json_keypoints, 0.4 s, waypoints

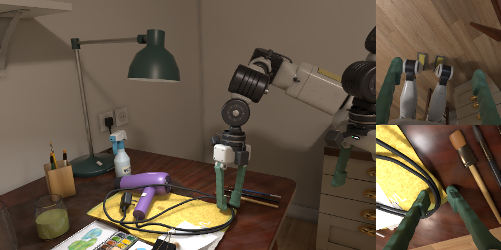R 683 -231 24, 14 13 -98, -92 -35 -17, 31. L 458 -28 115, -9 0 -100, 0 -100 0, 124. Camera 946 408 441, -23 -94 -27, -97 25 -4
{"right": {"points": [666.8, -246.3, 142.3, 706.8, -221.8, 28.9, 659.7, -239.7, 20.0]}, "left": {"points": [468.3, -27.6, 234.4, 457.8, -99.7, 115.0, 457.4, 44.3, 114.8]}}

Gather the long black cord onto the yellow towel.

{"right": {"points": [667.1, -245.9, 142.8, 711.1, -220.2, 30.0, 655.7, -241.2, 19.7]}, "left": {"points": [468.3, -27.7, 234.4, 457.8, -99.8, 115.0, 457.4, 44.2, 114.9]}}
